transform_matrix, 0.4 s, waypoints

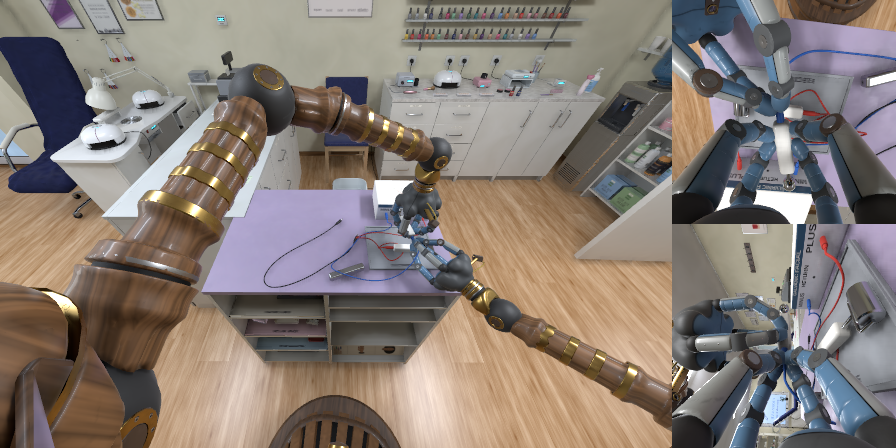R 636 -166 102, 69 72 4, -48 50 -72, 3, tips 0 -8 179, 10 2 178, 0 15 179, -13 0 179. L 686 -136 111, 1 0 -100, -87 49 -1, 23, tips 0 22 177, 19 -10 174, 6 -21 175, -20 6 175. Base. Camera 116 11 701, 68 12 -72, 17 -98 0
right matrix: 0.534 -0.484 0.694 0.636 -0.479 0.504 0.719 -0.166 -0.697 -0.716 0.037 0.102; gripper: 0.003; thumb: 0.000 -0.008 0.179; index: 0.010 0.002 0.178; middle: 0.000 0.015 0.179; ring: -0.013 0.000 0.179
left matrix: -0.494 -0.869 0.010 0.686 -0.869 0.494 0.002 -0.136 -0.007 -0.008 -1.000 0.111; gripper: 0.023; thumb: 0.000 0.022 0.177; index: 0.019 -0.010 0.174; middle: 0.006 -0.021 0.175; ring: -0.020 0.006 0.175
base: 0.000 0.000 0.000

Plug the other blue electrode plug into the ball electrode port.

right matrix: 0.532 -0.481 0.697 0.637 -0.481 0.507 0.716 -0.165 -0.697 -0.716 0.038 0.103; gripper: 0.000; thumb: 0.000 0.002 0.172; index: -0.004 0.000 0.169; middle: 0.000 -0.002 0.170; ring: 0.003 0.000 0.169
left matrix: -0.497 -0.868 0.000 0.679 -0.868 0.497 -0.002 -0.139 0.002 -0.001 -1.000 0.111; gripper: 0.008; thumb: -0.001 0.006 0.168; index: -0.002 0.003 0.161; middle: 0.003 0.003 0.161; ring: 0.003 -0.003 0.160
